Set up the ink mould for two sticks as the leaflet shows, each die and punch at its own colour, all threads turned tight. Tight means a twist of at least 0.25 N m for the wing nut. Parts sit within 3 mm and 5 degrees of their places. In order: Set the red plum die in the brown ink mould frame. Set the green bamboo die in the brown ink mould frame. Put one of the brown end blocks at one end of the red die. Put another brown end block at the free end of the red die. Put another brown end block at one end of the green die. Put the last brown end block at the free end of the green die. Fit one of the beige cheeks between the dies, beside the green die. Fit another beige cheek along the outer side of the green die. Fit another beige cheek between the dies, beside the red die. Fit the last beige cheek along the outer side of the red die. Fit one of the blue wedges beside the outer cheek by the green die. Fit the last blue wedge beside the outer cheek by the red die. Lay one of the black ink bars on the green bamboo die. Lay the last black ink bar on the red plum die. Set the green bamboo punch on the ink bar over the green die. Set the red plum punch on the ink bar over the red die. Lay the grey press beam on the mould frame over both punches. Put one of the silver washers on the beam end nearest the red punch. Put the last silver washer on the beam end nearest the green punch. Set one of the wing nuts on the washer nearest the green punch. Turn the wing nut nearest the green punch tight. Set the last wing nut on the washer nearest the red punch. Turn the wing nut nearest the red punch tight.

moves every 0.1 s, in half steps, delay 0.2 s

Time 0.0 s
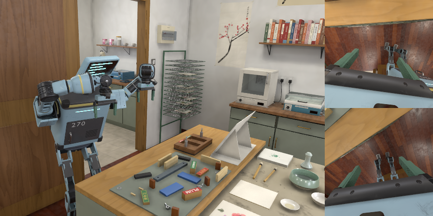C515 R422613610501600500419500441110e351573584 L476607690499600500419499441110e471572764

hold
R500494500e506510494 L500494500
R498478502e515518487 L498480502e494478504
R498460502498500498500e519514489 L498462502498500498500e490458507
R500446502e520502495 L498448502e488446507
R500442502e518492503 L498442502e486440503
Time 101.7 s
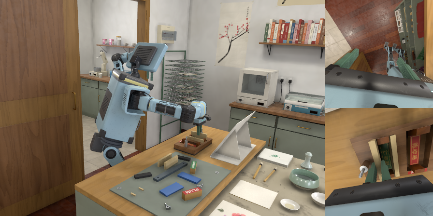C515 R579667692503600498441500419013e545608623 L478588821500600499532499405110e403548834

R498502500
hold
R498502500
R500504500
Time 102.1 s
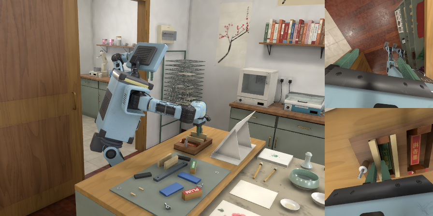C515 R578668692503600498441500419013e545609623 L478588821500600499532499405110e403548834

R500508498502500502500
R500508498504500504500
R502508498502500504500
R502510500502500504500
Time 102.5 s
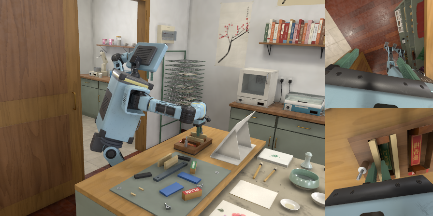C515 R578670692502600499441500419013e545610623 L478588821500600499532499405110e403548834

R500510502
R500510500
R500510500
R498510498
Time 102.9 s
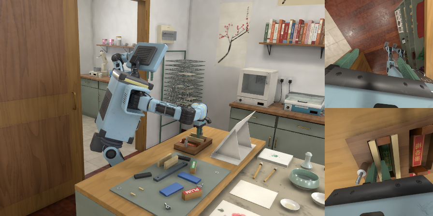C515 R578672692500600500441500419013e545611623 L478588821500600499532499405110e403548834

R498508498
R498506496
hold
R498500498
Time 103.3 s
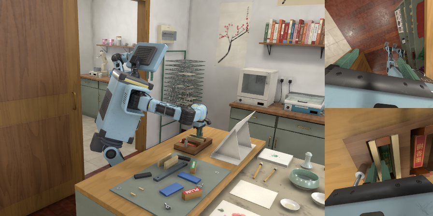C515 R578674691500600500441500419013e544612623 L478588821500600499532499405110e403548834

hold
hold
R500500500
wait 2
R500500500500500500510
R500500500500500500507
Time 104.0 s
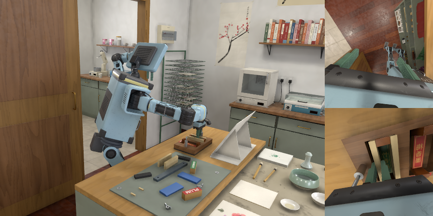C515 R578674691500600500441500419013e544612622 L478588821500600499532499405110e403548834

hold
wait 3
R500492500
R500480500
R500462500
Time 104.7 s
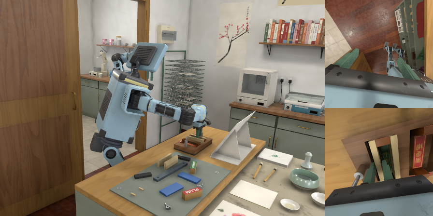C515 R578674691500600500441500419020e544611622 L478588821500600499532499405110e403548834

R500444500
R502432500
R502430498e504464500
R500438500
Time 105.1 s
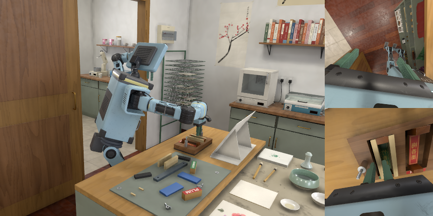C515 R578664691500600500441500419020e545607622 L478588821500600499532499405110e403548834

R500456500
R500476500
R500490500
hold
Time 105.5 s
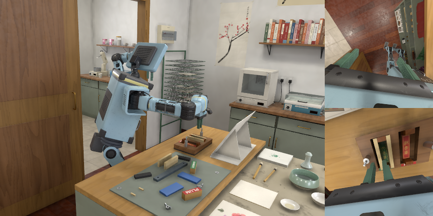C515 R578652691500600500441500419020e545602622 L478588821500600499532499405110e403548834

R500500500
hold
B500500497
B500501489
B501503476
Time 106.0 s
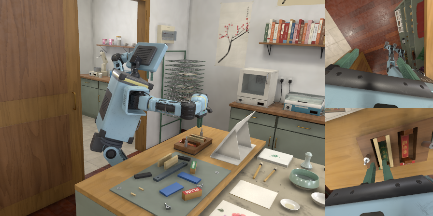C515 R578652690500600500441500419020e545602621 L478588821500600499532499405110e403548835

B501504462
B502505450
B502506440
B502507433
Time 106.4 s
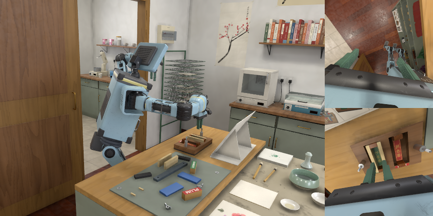C515 R575652677500600500433500426020e535602612 L490588818500600499522499402110e417548839

B503507429
B503507426
B503508426
B502507430
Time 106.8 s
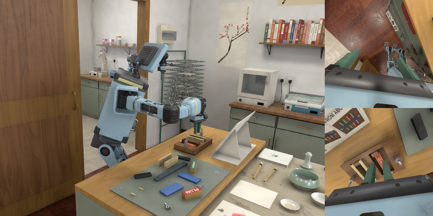C515 R565651652500600500418500442020e512602596 L512588807500600499500499400110e446548843

B502506436
B502506444
B502505454
B501503466
